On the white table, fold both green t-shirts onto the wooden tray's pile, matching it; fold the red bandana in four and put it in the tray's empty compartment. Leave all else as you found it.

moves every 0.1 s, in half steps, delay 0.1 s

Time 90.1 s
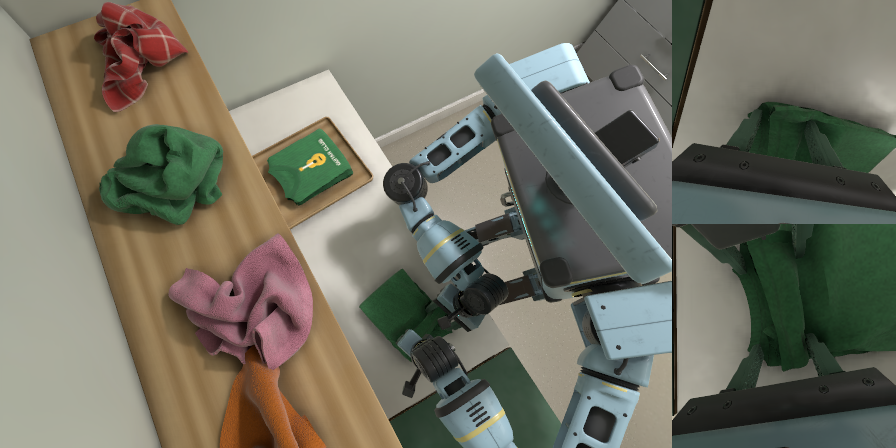C570 R573758276475596487426490567060e547706350 L554758256497599511426491567061e599690188

R495508502 L496508503
R491508505504500502491 L495508506503500504491
R490508506503500504500 L492506507503500504500
R490508506503500504491 L493506506503500504491
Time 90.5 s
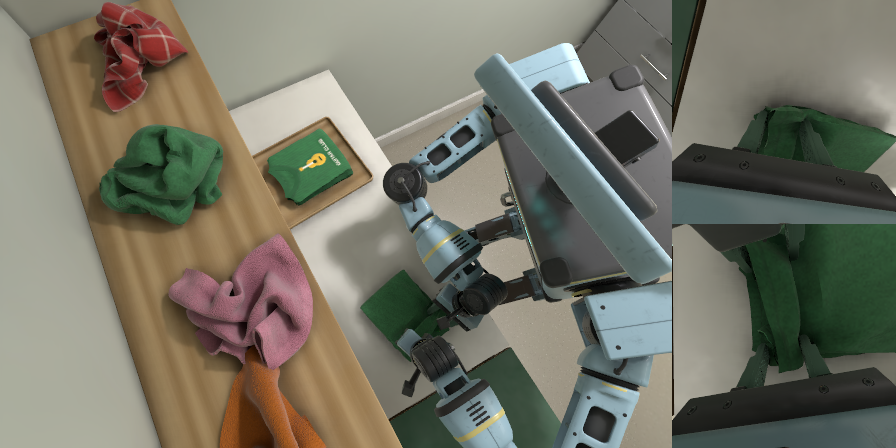C570 R573758277474596488426489566043e547706350 L553758257496599512426489567045e599690188

R489508508503500504500 L492508507505500504500
R489508508504500502491 L495506506504500502491
R489508508505500503500 L492508507504500502500
R490508506504500502491 L492506507503500504491
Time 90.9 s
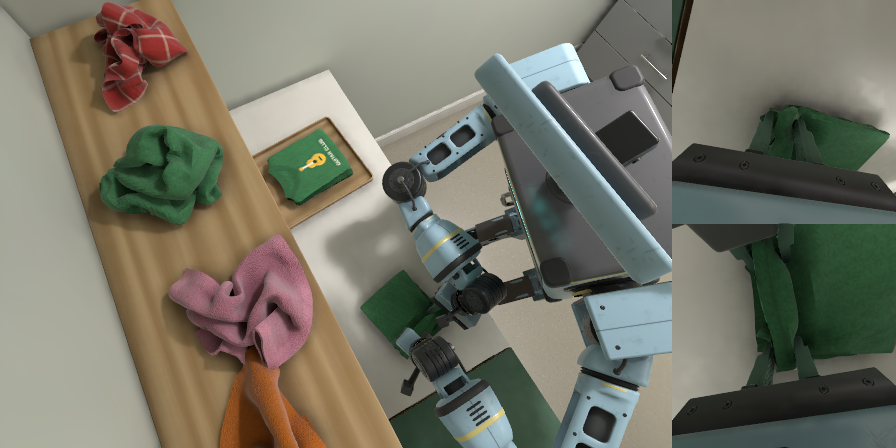C570 R571758278472595489426486566026e547706350 L552758258494599514426486566028e599690188

R489508508503502504500 L492506507503500504500
R492508507503502504492 L495508506504500502491
R489508508 L493508506504500502500
R492508507504500502494 L495508506502500501494
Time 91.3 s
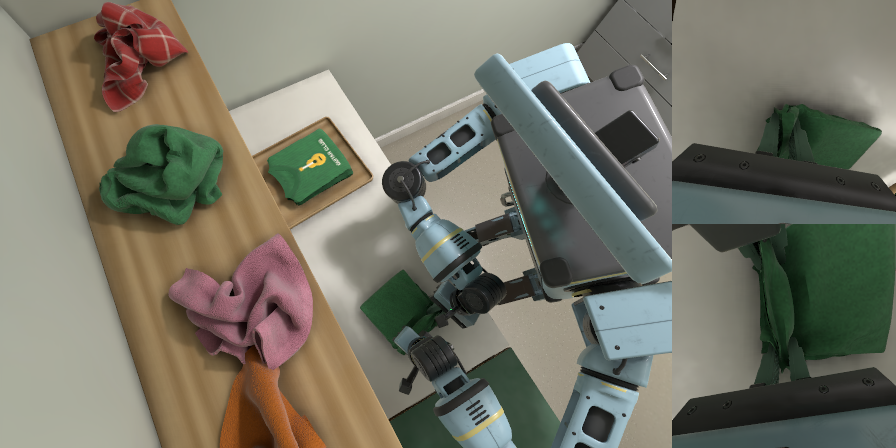C570 R570757279470595491427483566014e546705350 L550758259491598517427482566014e599691188

R492508507
hold
hold
R496508503502500501495 L500508500500500500495
hold
